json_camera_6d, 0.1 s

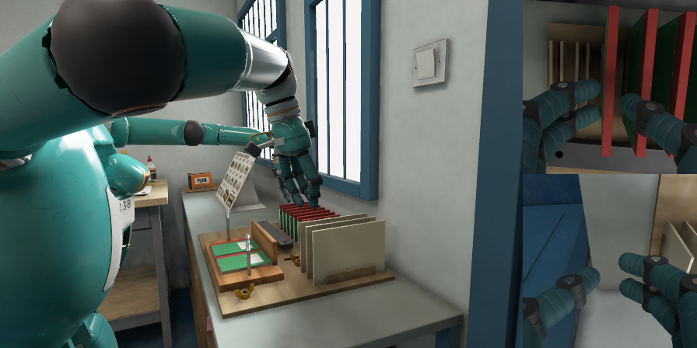R 85 43 539, 30 93 20, -30 -11 95, 15, tips 0 -17 146, 12 15 147, -12 15 147. L 119 92 1128, 30 94 18, 30 9 -95, 16, tips 0 17 145, 12 -16 146, -12 -16 146. Base. Camera 392, -4 -99 -15
{"right": {"position": [0.085, 0.043, 0.539], "rotation": [-0.905, 0.344, -0.249, -0.302, -0.108, 0.947], "gripper": 0.015, "thumb": [0.000, -0.017, 0.146], "index": [0.012, 0.015, 0.147], "middle": [-0.012, 0.015, 0.147]}, "left": {"position": [0.119, 0.092, 1.128], "rotation": [0.904, -0.343, 0.255, 0.301, 0.088, -0.949], "gripper": 0.016, "thumb": [0.000, 0.017, 0.145], "index": [0.012, -0.016, 0.146], "middle": [-0.012, -0.016, 0.146]}, "base": [0.000, 0.000, 0.000]}

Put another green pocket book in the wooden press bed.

{"right": {"position": [0.085, 0.043, 0.539], "rotation": [-0.905, 0.344, -0.250, -0.302, -0.108, 0.947], "gripper": 0.015, "thumb": [0.000, -0.017, 0.146], "index": [0.012, 0.015, 0.147], "middle": [-0.012, 0.015, 0.147]}, "left": {"position": [0.119, 0.106, 1.130], "rotation": [0.905, -0.342, 0.255, 0.301, 0.088, -0.950], "gripper": 0.017, "thumb": [0.000, 0.018, 0.146], "index": [0.012, -0.016, 0.147], "middle": [-0.012, -0.016, 0.146]}, "base": [0.000, 0.000, 0.000]}
